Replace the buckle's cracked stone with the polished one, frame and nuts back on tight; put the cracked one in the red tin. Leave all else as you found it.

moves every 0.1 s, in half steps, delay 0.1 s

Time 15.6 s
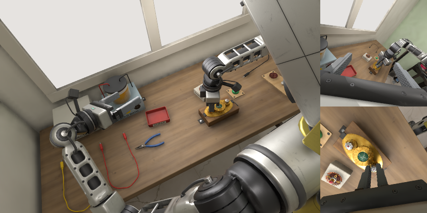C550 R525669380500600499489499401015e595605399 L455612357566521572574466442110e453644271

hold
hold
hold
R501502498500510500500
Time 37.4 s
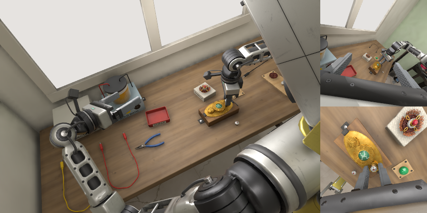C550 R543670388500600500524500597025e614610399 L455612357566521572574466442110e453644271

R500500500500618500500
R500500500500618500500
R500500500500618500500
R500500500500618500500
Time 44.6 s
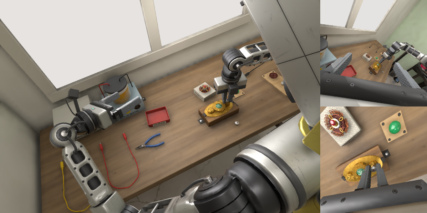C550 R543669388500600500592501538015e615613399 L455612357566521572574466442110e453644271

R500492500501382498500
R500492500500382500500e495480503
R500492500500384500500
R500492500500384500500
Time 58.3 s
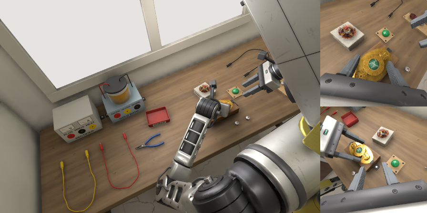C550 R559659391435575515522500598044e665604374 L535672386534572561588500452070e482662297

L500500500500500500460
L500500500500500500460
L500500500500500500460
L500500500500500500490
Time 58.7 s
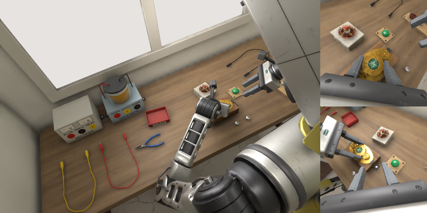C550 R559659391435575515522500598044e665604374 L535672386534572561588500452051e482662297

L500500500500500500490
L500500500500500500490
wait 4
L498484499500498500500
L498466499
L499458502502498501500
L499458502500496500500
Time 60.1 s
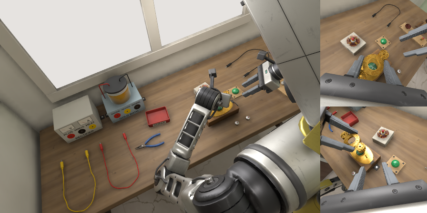C550 R557659390435575515522500598044e664605376 L531655386531571563590500456051e480658303

R428496479 L423466485500494500500
R413496474e416534565 L415466484500492500500
R421502475e414530555 L431474487
R434510482 L454482492500496500500
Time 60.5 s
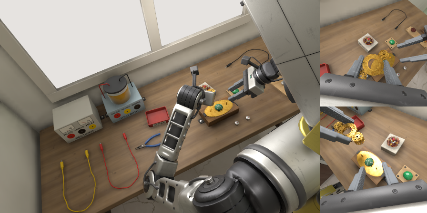C550 R540658385435575515522500598044e647612388 L515648382528571564592500461051e471655299

R455528490 L477492496
R473542497
R484542500
R490538502
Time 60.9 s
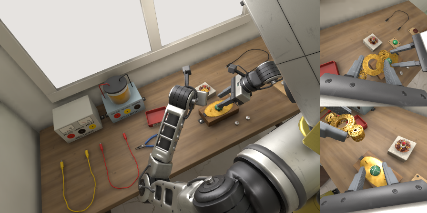C550 R533666384435575515522500598044e639619391 L512647382527571565592500462051e470654298

R493532502
R497524500
R498512499
R500504500
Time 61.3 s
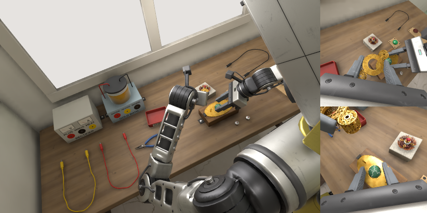C550 R532671384435575515522500598044e638622390 L512647382527571565592500462051e470654298

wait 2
R500500500
R500500500500500500460
R500500500500500500460
R500500500500500500460
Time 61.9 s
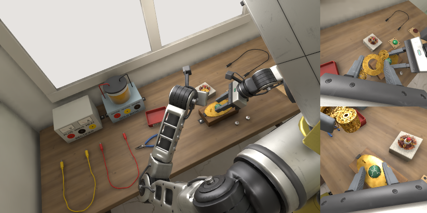C550 R532671384435575515522500598030e638622390 L512647382527571565592500462051e470654298

R500500500500500500490
R500496500500500500490
R500480500500496500490
R500462497500490500500
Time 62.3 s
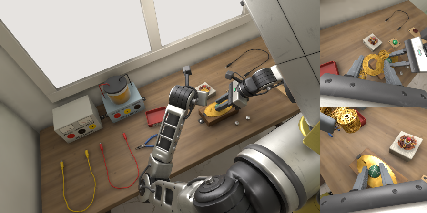C550 R532670384435575514521500598030e638621391 L512647382527571565592500462051e470654298

R499454489500482500500e506466508
R499458477500474500500e503464508
R500478452500466500500e500478506
R501500429500462500500e495494503 L500498500
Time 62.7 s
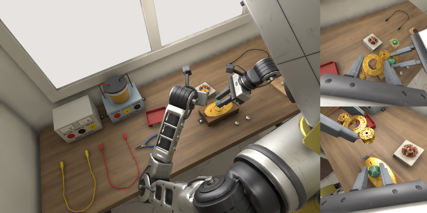C550 R532662379434575501502500600030e639614392 L512647382527571565592500462051e470655298

R501512411500458500500
R503520406500456500500
R503536430500468500500
R502554462498484499500
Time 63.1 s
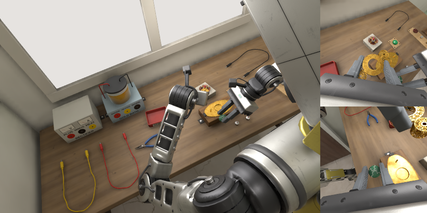C550 R532667361436575483473499596030e636617393 L512647382527571565592500462051e470654298

R500562482498494499500
R500560494500498500500
R500546500e498518496
R502532501e498508499
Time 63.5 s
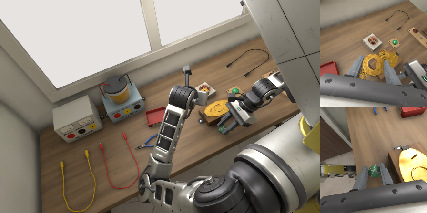C550 R532679358437575480470500595030e634623391 L512647382527571565592500462051e470654298

R503516500
R500504500
hold
hold
R500502500500500500510
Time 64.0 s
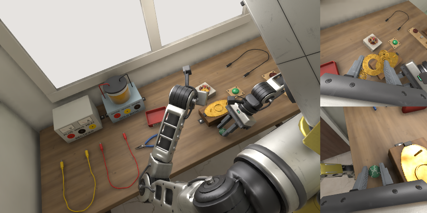C550 R532681358437575480470500595030e634624391 L512647382527571565592500462051e470654298

hold
hold
hold
R502486501
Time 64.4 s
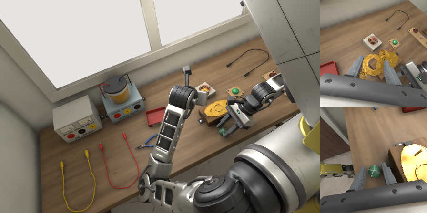C550 R532681358437575480470500595040e634624391 L512647382527571565592500462051e470654298

R504462501
R506438505500510500500
R508424509500524500500
R514428520500534500508
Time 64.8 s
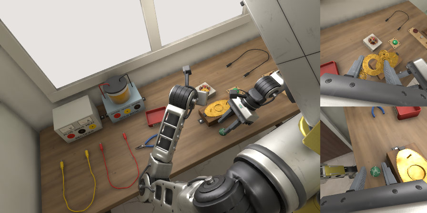C550 R534669359435575486479500598040e637620392 L512647382527571565592500462051e470654298

R519446536500538500500
R529468558500540500500e540476488
R541486584500544500500
R550498603500548500500
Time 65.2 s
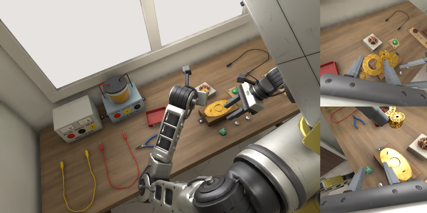C550 R540661372434575506510500600048e646615388 L512647382527571565592500462051e470654298

R555502610500550500500
R558500610500552500500
R558500610502552501500
R552502602500548500500
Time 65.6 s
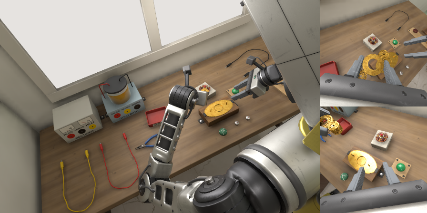C550 R553661396441575531547500588048e657611381 L512647382527571565592500462051e470654298

R541506584500540500500
R525514559501528498500
R505524537e489502509
R496520520
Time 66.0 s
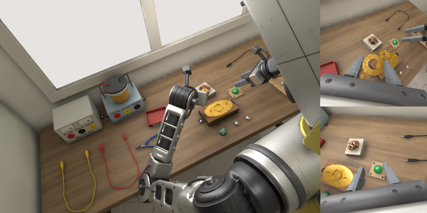C550 R559664411450575543565500576048e657611381 L512647382527571565592500462051e470654298

R496510507500500500500
hold
hold
hold
R499522502
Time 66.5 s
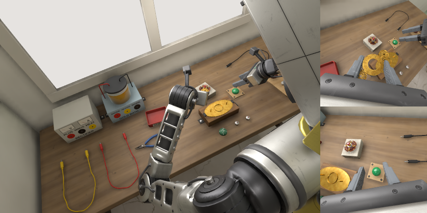C550 R558665411450575543565500576048e657611381 L512647382527571565592500462051e470654298

R496546505
R495552503
R496544505
R497536503
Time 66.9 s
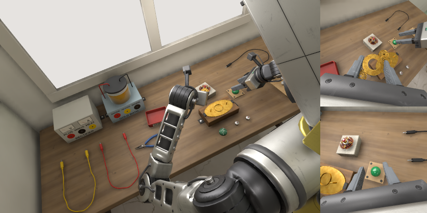C550 R558674412450575543565500576048e654615382 L512647382527571565592500462051e470654298

R499528502
R500516500
hold
hold
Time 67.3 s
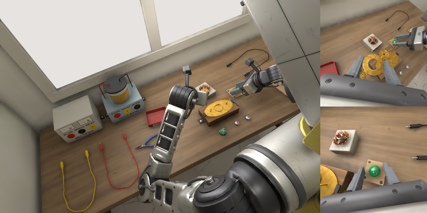C550 R557679413450575543565500576048e654617382 L512647382527571565592500462051e470654298

hold
hold
hold
R499498502
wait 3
R500500500500500500460
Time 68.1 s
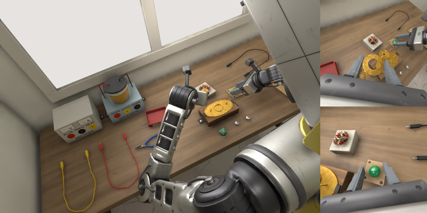C550 R557679413450575543565500576048e654617382 L512647382527571565592500462051e470654298

R500500500500500500460
R500500500500500500460
R500500500500500500490
R500488500500498500490
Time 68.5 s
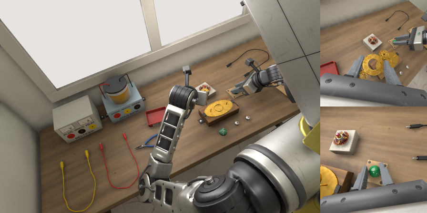C550 R557679413450575543565500576030e654617382 L512647382527571565592500462051e470654298

R500466500500496500490
R497442497500490500500
R494426492500480500500
R485432481500476500500
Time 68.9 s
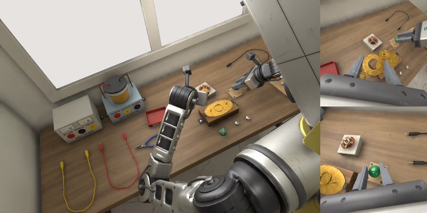C550 R557670412447575540560500580030e655614382 L512647382527571565592500462051e470654298

R470454468500476500500
R453476448500474500500e477496520
R436494428500472500500
R428502418500470500500
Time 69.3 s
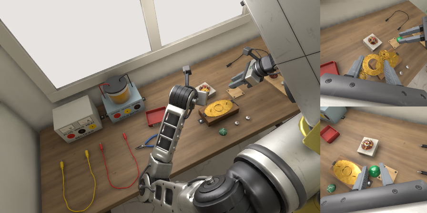C550 R547661401440575527541500591030e651611386 L512647382527571565592500462051e470654298

R427504420499472502500
R439508430499476502500
R457518449500482500500
R476526473500490500500
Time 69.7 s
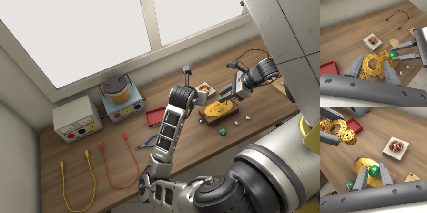C550 R533663386436575516523500597030e639617391 L512647382527571565592500462051e470654298

R491530489
R500526497
hold
R500502500
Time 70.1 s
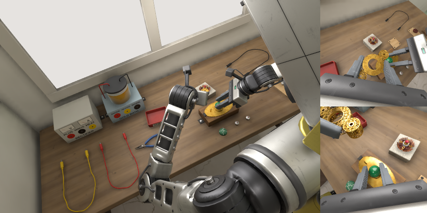C550 R532668384436575514522500598030e638620391 L512647382527571565592500462051e470654298

Re497494503
hold
hold
hold
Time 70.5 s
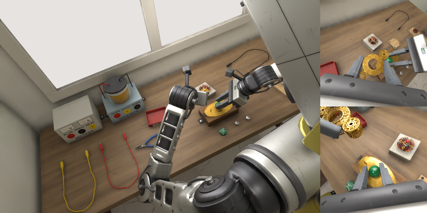C550 R532668384436575514522500598030e638620391 L512647382527571565592500462051e470654298

R502506501
R502512501
R500514500
R500512500
R500508500
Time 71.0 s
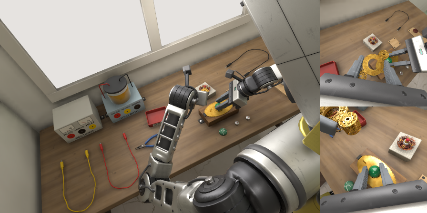C550 R532671384436575514522500598030e638621391 L512647382527571565592500462051e470654298

hold
hold
R500502500500500500512
hold
hold
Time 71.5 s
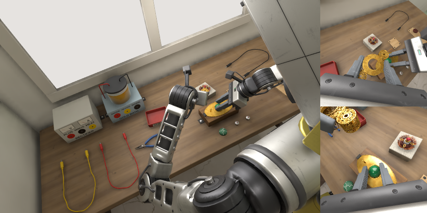C550 R532671384435575514522500598042e638621391 L512647382527571565592500462051e470654298

hold
R500488500
R504468498
R515452498498502493500
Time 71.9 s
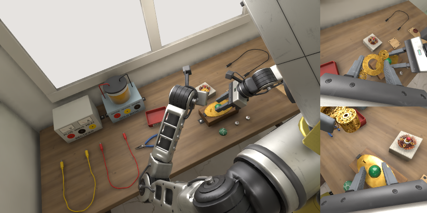C550 R532669384435575514522500598042e638620391 L512647382527571565592500462051e470654298

R531448495494504479500
R547456489490504469489 L510504501500502500500
R564476485486506461500e496452510 L530512505500504500500
R577492482486508456500e501460508 L552520511500506500500
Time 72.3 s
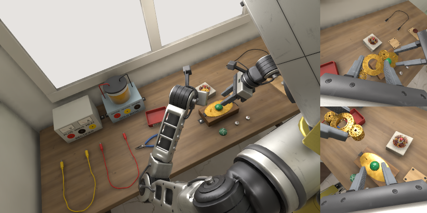C550 R541659383449585512525502597031e639610393 L513648382528571564592500461051e471655299

R582504482487508454500 L572528515500510500500
R585512482487508454500 L577532515500512500500
R588514482487508454500 L572534512500510500500
R576522484489508461500 L553538509500508500500
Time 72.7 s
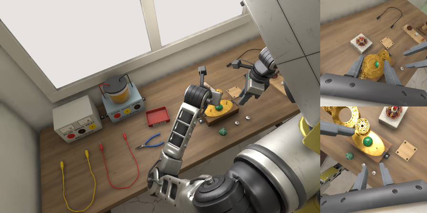C550 R559660379481598505532502595031e639606393 L529654385532572562589500454051e479658303

R556536488493506472500 L530542505
R534544492496504483500 L513540503
R513542498 L504536501e510514480
R503532500500500497500 L501526498
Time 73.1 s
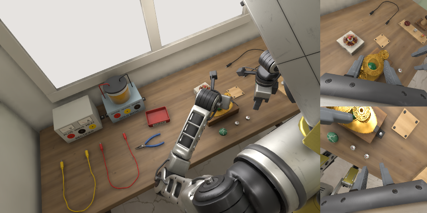C550 R569668376499600500536500593031e640609393 L535663387534572561588500452051e482660301

hold
L498502499
hold
hold
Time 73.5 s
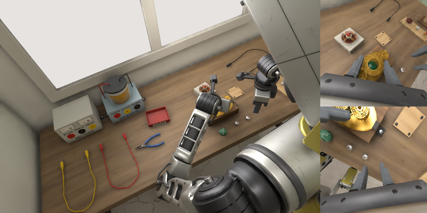C550 R569671376500600500535500594031e639610393 L535665386534572561588500452051e482661300

L499504502
L499510502
L500512500
L500512500
hold
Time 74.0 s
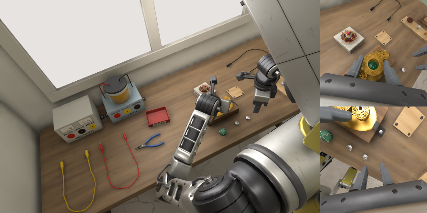C550 R569671376500600500535500594031e639610393 L535667386534571561588500452051e482662298

hold
hold
L500508500
L500518500
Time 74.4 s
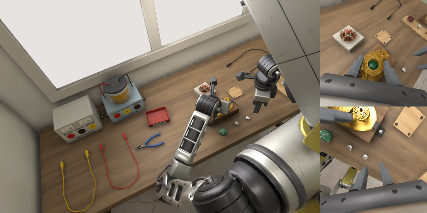C550 R569671376500600500535500594031e639610393 L535668386534571561588500452051e482662298

L500522500
L500518500
L500510500
hold
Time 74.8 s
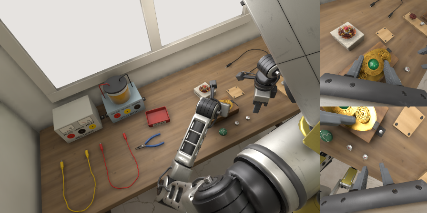C550 R569671376500600500535500594031e639610393 L535672386534571561588500452051e482663296

hold
L500502500500500500515
hold
hold
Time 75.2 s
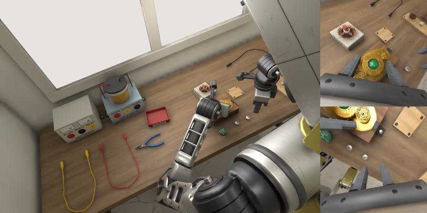C550 R569671376500600500535500594031e639610393 L535672386534571561588500452066e482663296

hold
L498490499
L495468496
L494444492500498500500
L491432486500496500500
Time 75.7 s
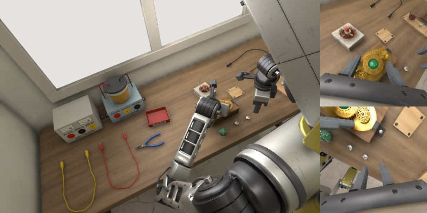C550 R569671376500600500535500594031e639610393 L534667386533571561588500452066e481661298

R491504495 L485430481500492500500
R472508486 L472436478500490500500
R466516484 L450450475500490500500
R472526486 L424466471500488500500e466492475
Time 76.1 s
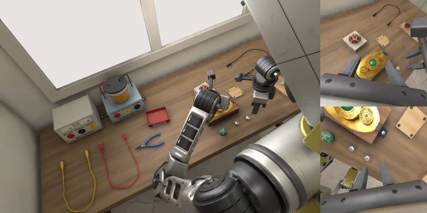C550 R566672374500600500535500594031e633612395 L529653381530571564591500458066e477658300

R484534491 L410476466498486499500e460494457
R493538496 L401482464500486500500e454490446
R498536499 L397482463500486500500e449486439
R500530500 L396482461500486500500e454482438
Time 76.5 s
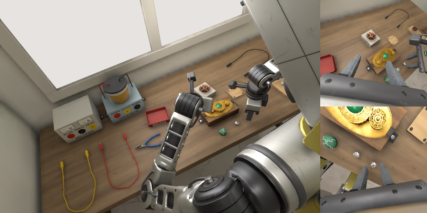C550 R562680373500600500535500594031e630616395 L508648373523571566595500468066e467656289

R502520501 L399480464499486502500e461480439
R500510500 L404482466499488502500e465478443
L422486471500490500500
L445492481500492500500
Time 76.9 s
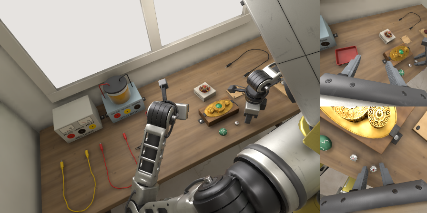C550 R563683373500600500535500594031e630617395 L487643365516572568597500477066e459652276

L470494489500494500500
L487498497
L497500500
hold
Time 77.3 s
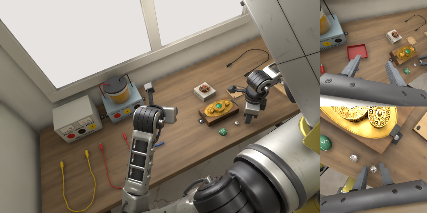C550 R563683373500600500535500594031e630617395 L481642363514571569598500480066e458651273

hold
R500500500500500500469
hold
hold
hold
